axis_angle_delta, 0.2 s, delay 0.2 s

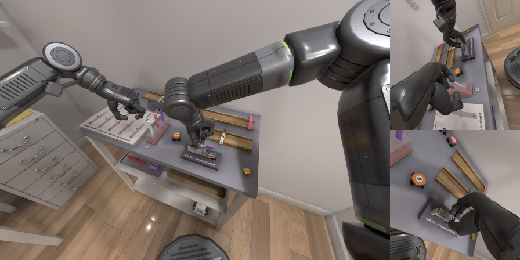R 434 -70 80, -27 -6 -96, 82 -54 -20, 10, tips 15 35 124, 24 60 125, 6 60 125, -10 41 62, -21 39 57. L 523 155 139, 0 -6 -100, 6 100 -6, 13, tips 17 -27 106, 18 -67 107, 7 -43 74, -9 -40 66, -21 -39 59. Base. Head -8 38. Camera 142 -11 448, 70 -11 -71, -14 -99 2

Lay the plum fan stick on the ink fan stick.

right position: -0.2 -0.3 -0.8; rotation: 0.58 -0.77 0.25 10.2; gripper: 0.0; thumb: 0.1 0.4 -0.1; index: 0.0 -0.1 0.0; middle: 0.1 -0.1 0.0; ring: 0.0 0.0 0.0; little: 0.0 0.0 0.1
left position: 0.0 0.0 0.0; rotation: 1.00 -0.03 -0.02 0.1; gripper: 1.3; thumb: 0.0 0.0 0.0; index: -0.1 0.0 0.0; middle: 0.0 0.0 0.0; ring: 0.0 0.0 0.0; little: 0.0 0.0 0.0
head: 0.1 0.0
